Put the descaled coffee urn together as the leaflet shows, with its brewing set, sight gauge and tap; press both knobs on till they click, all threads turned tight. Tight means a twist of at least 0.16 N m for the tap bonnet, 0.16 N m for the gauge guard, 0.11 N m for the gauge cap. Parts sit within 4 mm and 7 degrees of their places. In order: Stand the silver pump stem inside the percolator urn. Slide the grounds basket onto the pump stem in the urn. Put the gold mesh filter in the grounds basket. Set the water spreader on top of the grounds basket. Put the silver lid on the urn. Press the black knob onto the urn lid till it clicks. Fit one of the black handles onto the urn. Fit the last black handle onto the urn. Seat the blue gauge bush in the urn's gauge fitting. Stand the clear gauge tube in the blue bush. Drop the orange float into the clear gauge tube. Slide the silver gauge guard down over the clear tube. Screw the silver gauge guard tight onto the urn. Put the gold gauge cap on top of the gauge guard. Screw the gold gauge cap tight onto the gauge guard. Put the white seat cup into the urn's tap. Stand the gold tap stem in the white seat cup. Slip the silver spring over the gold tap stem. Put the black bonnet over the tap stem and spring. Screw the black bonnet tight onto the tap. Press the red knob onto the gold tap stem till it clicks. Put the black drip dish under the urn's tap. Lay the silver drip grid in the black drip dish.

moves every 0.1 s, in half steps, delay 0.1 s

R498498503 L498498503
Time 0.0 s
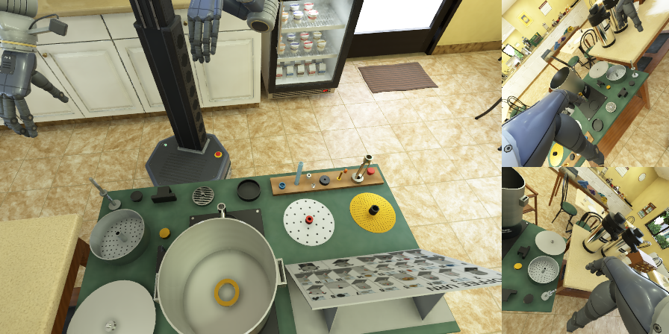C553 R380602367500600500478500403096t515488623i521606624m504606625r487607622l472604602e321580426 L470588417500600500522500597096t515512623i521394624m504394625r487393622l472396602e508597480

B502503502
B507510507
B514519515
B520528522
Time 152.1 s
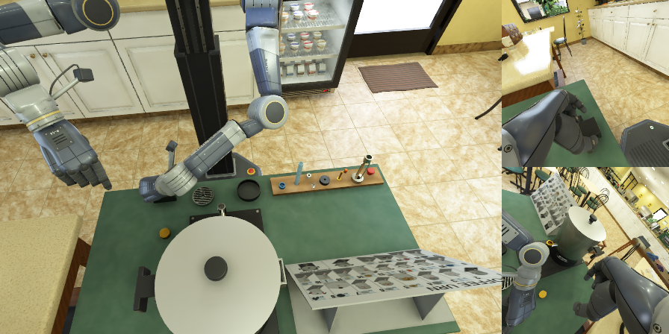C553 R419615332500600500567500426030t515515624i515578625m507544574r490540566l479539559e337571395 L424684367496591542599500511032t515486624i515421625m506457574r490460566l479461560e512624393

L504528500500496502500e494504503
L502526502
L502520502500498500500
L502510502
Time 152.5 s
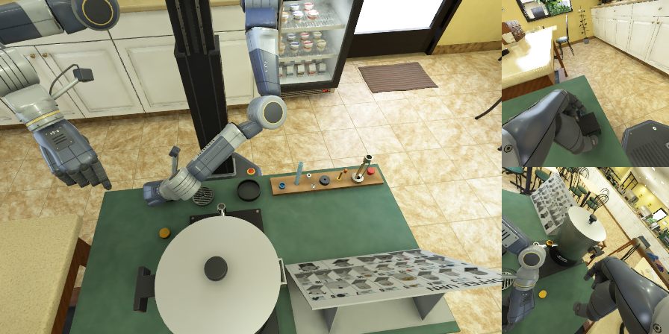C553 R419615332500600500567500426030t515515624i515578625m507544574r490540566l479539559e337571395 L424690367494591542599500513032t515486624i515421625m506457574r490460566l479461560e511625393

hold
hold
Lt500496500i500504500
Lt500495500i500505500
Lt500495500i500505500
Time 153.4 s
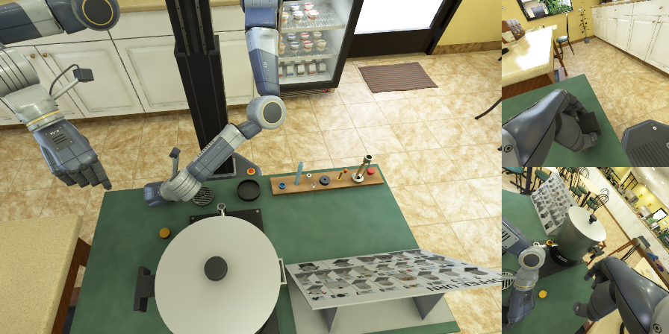C553 R419615332500600500567500426030t515515624i515578625m507544574r490540566l479539559e337571395 L424691367494591542599500513023t515480625i515428626m506457574r490460566l479461560e510625393

Lt500493498i501508498m500500498r500500499l500500498
Lt501487497i502514497m500500497r500500497
Lt501484496i502515496m500500497l501500497
Lt501484497i501515497m500500497r500500497
Lm500500497r500500497l501499498
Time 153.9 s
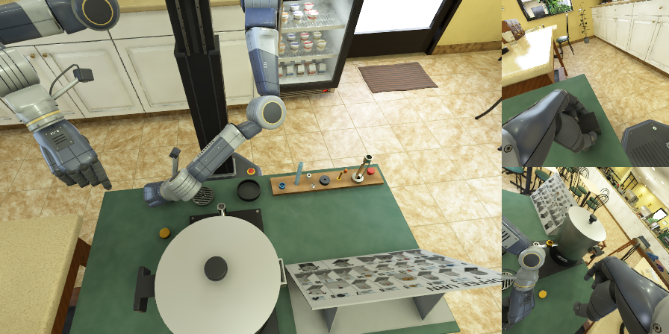C553 R419615332500600500567500426030t515515624i515578625m507544574r490540566l479539559e337571395 L424691367494591542599500513021t515479624i516429625m506457571r490460563l479461557e510625393

Lm500500497r500500497l501500498
Li502516496m500500497r500500497l500500498
hold
L502498502m500500497r500499497l500500498
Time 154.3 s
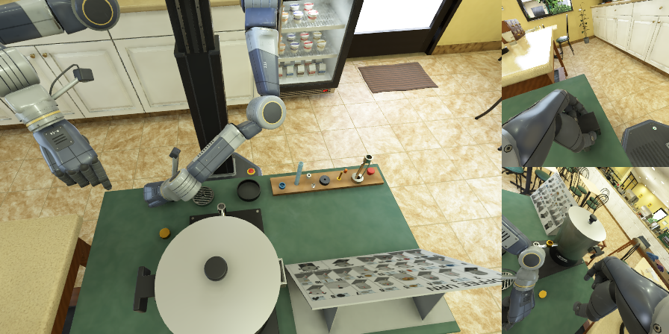C553 R419615332500600500567500426030t515515624i515578625m507544574r490540566l479539559e337571395 L424691367494591542599500513021t515479624i515429625m506457567r491460560l479460555e510625393

L502492502
L502484502m500500497l500499498
L502474502
L502462502m500499499r499499499l500499499
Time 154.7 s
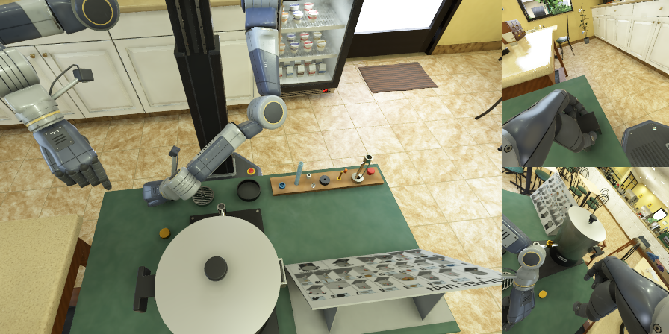C553 R419615332500600500567500426030t515515624i515578625m507544574r490540566l479539559e337571395 L424688367494591542599500513021t515479624i515429625m506457564r491459557l479459552e511625393

L502448502
L502438502
L502428502m500499499r500498499l500499499
L504422502e516480480
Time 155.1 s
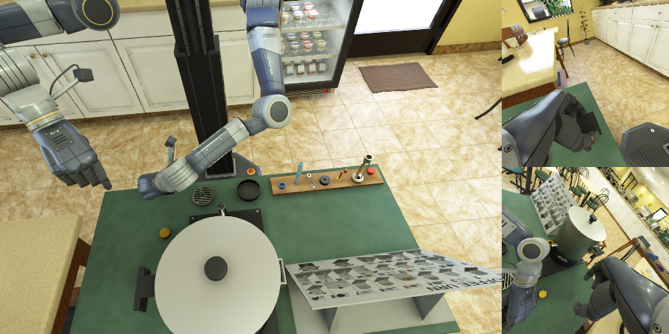C553 R419615332500600500567500426030t515515624i515578625m507544574r490540566l479539559e337571395 L424674367494591542599500513021t515479624i515429625m506455563r490458556l478459552e515623392

L506422501
L508422497500498500500
L513422491500494500500
L522422486502490500500
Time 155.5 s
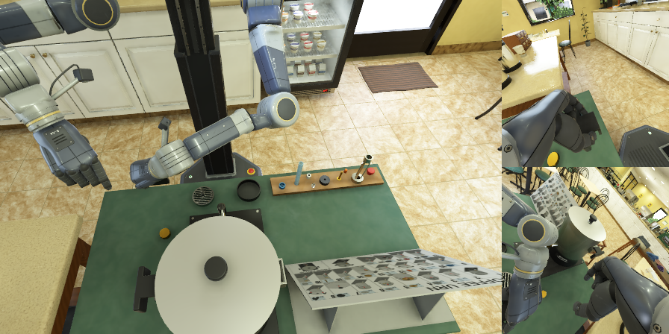C553 R419615332500600500567500426030t515515624i515578625m507544574r490540566l479539559e337571395 L425658365493591541599500516022t515479624i515429625m506455562r490457556l478458551e519619388

L535424478502484500500e531480489
R504498502 L546426469500480500500e539478492
L557428460500474500500e543480496
L565430455500470500500e546484503
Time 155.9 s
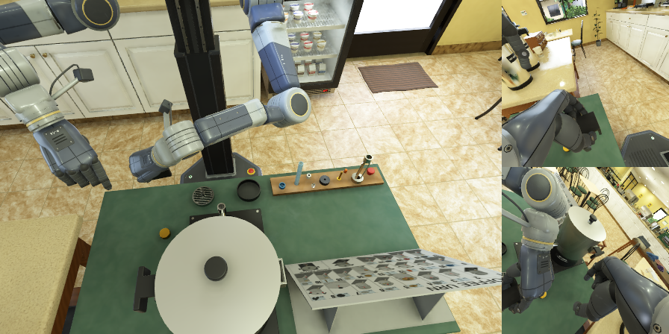C553 R419615332500600500567500426030t515515624i515578625m507544574r490540566l479539559e337571395 L434641358487591540595500531022t515479624i515429625m506455562r490457556l478458551e527615387

L570432451500468500500e546482505
L572434447500466500500e544480505
L574434446500464500500e542478502
L576434446502464500500e540474500
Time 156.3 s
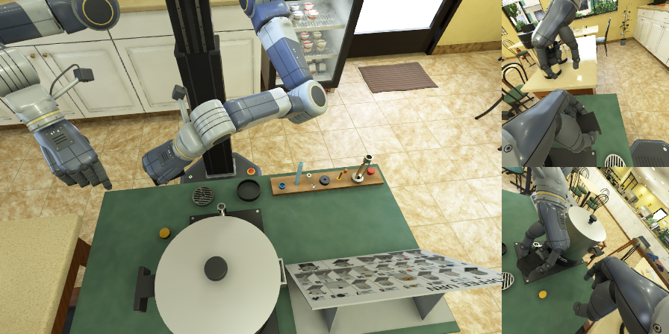C553 R419615332500600500567500426030t515515624i515578625m507544574r490540566l479539559e337571395 L450627346477591535584500555022t515479624i515429625m506455562r490457556l478458551e537611389

L574436446502464500500
L576438446500464500500
L578442444498464500500
L579448442500464500500
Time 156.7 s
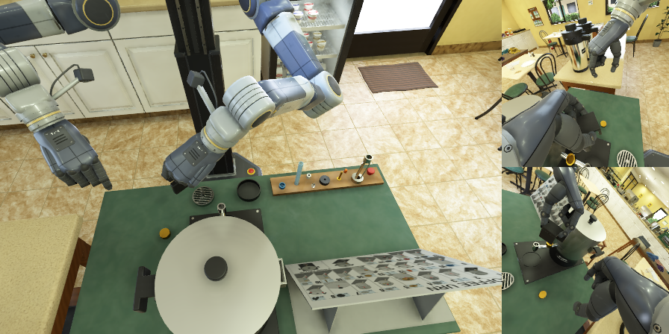C553 R419615332500600500567500426030t515515624i515578625m507544574r490540566l479539559e337571395 L466613333467590527565501576022t515479624i515429625m506455562r490457556l478458551e545605389

L581460440500464498500
L583468438500464498500e526472503
L585478437500464500500e526474505
L587486437500464500500
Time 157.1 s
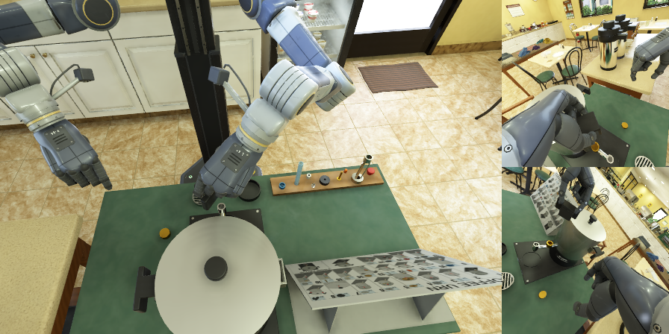C553 R419615332500600500567500426030t515515624i515578625m507544574r490540566l479539559e337571395 L484606318461590518542500591022t515479624i515429625m506455562r490457556l478458551e551600390

L589492435500464500500
L587496435498464500500
L587500435498464500500
L585502435500464500500
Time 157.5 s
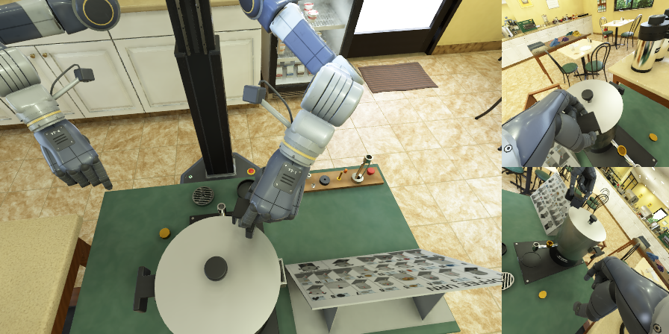C553 R419615332500600500567500426030t515515624i515578625m507544574r490540566l479539559e337571395 L503605303458590507516500599022t515479624i515429625m506455562r490457556l478458551e553597390

L577514442500466498500e503484494
L566528451498472498500e502492498
L554538462498478500500
L541546472498482500500
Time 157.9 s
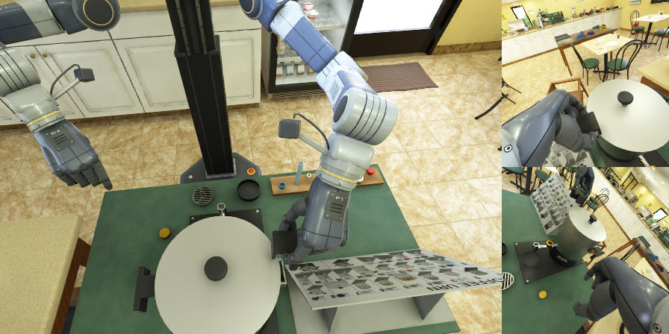C553 R419615332500600500567500426030t515515624i515578625m507544574r490540566l479539559e337571395 L519611291457590498494499600022t515479624i515429625m506455562r490457556l478458551e554595390

L524550482500488498500
L511550491500494498500
L504540498
L500526502
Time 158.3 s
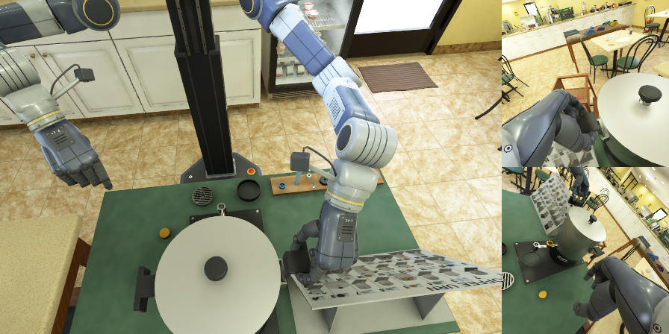C553 R419615332500600500567500426030t515515624i515578625m507544574r490540566l479539559e337571395 L522621288458591496489499599022t515479624i515429625m506455562r490457556l478458551e552599390

L500514504
L500508504
hold
hold
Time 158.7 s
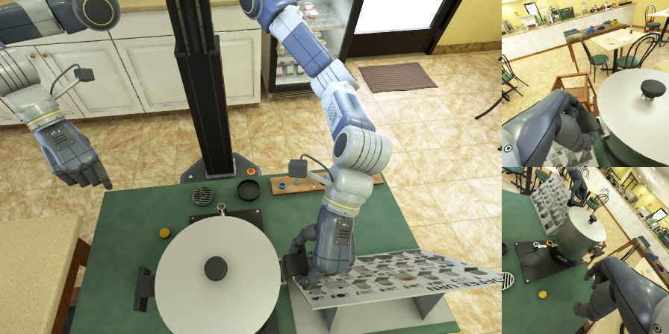C553 R419614332500600500567500426030t515515624i515578625m507544574r490540566l479539559e337571395 L522624288458591496488499599022t515479624i515429625m506455562r490457556l478458551e552600391

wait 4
L498498504
hold
L500498502
hold
hold
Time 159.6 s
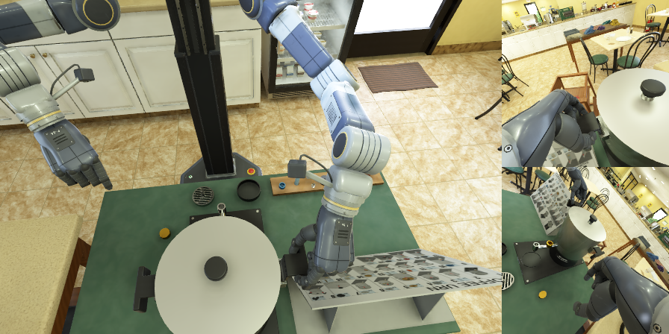C553 R419615332500600500567500426030t515515624i515578625m507544574r490540566l479539559e337571395 L522624288458591496488499599022t515479624i515429625m506455562r490457556l478458551e552600391

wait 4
L498500502506500501500
L496500500512500501500
L496498500512500501500
L496498500512500503500
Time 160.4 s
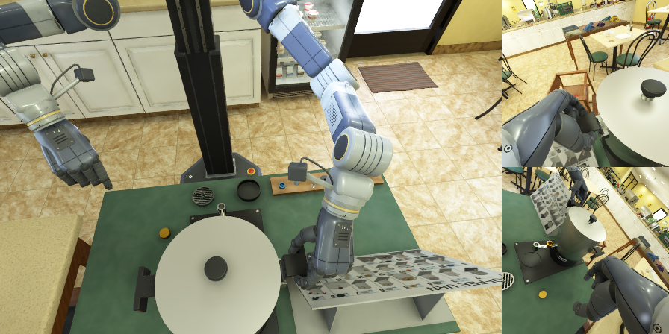C553 R419614332500600500567500426030t515515624i515578625m507544574r490540566l479539559e337571395 L522624288458591500488495599022t515479624i515429625m506455562r490457556l478458551e551598389

L498502502
L498502502
L500504504
L500504502
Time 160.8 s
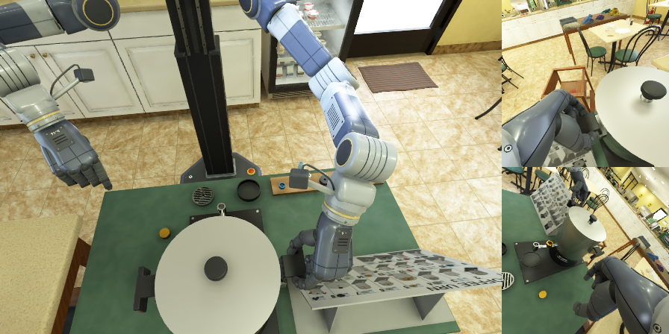C553 R419615332500600500567500426030t515515624i515578625m507544574r490540566l479539559e337571395 L521625288456590504489490599022t515479624i515429625m506455562r490457556l478458551e549597387

hold
L498500500
hold
L500500500498500498500
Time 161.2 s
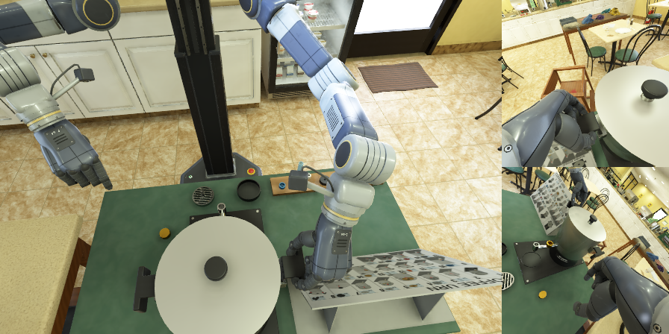C553 R419615332500600500567500426030t515515624i515578625m507544574r490540566l479539559e337571395 L521626287456590504489490599022t515479624i515429625m506455562r490457556l478458551e549597387

L500502504494500497500
L499504508490500499500
L499506510486500499500e512520521
L499506510488500499500
